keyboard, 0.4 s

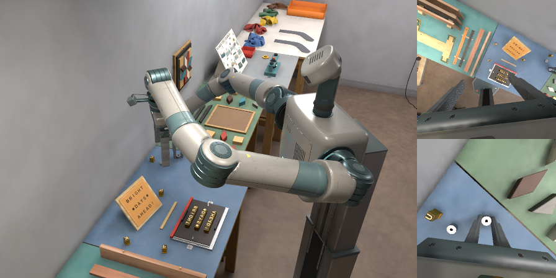R -125 1345 1769, 0 100 0, 96 0 27, 27. L -132 815 1095, 0 100 0, -26 0 96, 128. Base. Camera 1359, 2 57 82, 100 -3 0

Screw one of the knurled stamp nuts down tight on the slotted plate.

R> r17 x25
